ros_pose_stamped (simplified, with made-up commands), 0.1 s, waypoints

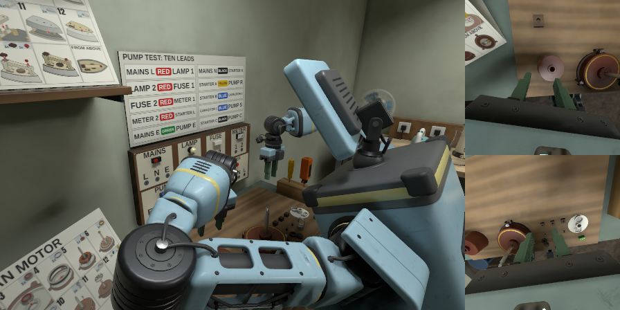R 504 -167 221, -2 6 -100, 1 -100 -6, 37. L 422 252 220, 25 -7 -97, -26 -97 0, 45. Base. Camera -31 664 651, 63 -70 -33, -74 -67 1
right_pose: {position: {x: 0.5040, y: -0.1668, z: 0.2212}, orientation: {x: -1.000, y: -0.003, z: 0.008, w: 0.030}}
right_gripper: {position: 0.0367}
left_pose: {position: {x: 0.4220, y: 0.2516, z: 0.2198}, orientation: {x: 0.983, y: -0.130, z: 0.127, w: 0.018}}
left_gripper: {position: 0.0454}
base: {forward: 0.0000, left: 0.0000, turn_left: 0.000}

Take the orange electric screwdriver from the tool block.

right_pose: {position: {x: 0.5065, y: -0.2589, z: 0.2412}, orientation: {x: -0.999, y: -0.003, z: 0.003, w: 0.047}}
right_gripper: {position: 0.0557}
left_pose: {position: {x: 0.4223, y: 0.2507, z: 0.2200}, orientation: {x: 0.983, y: -0.130, z: 0.127, w: 0.017}}
base: {forward: -0.0006, left: 0.0003, turn_left: 0.000}
